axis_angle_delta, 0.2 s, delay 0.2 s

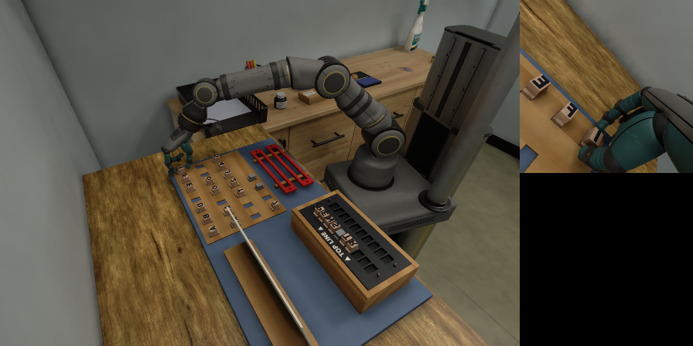R 652 -50 40, 0 0 -100, 98 21 0, 11, tips 19 20 104, 18 58 106, 4 28 69. Base. Camera 601 609 550, -19 -73 -65, -96 27 -1

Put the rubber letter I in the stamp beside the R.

position: 0.0 0.0 0.0; gripper: 0.1; thumb: -0.1 0.7 0.0; index: 0.0 -0.6 0.0; middle: 0.0 0.0 0.0
base: 0.0 0.0 0.0
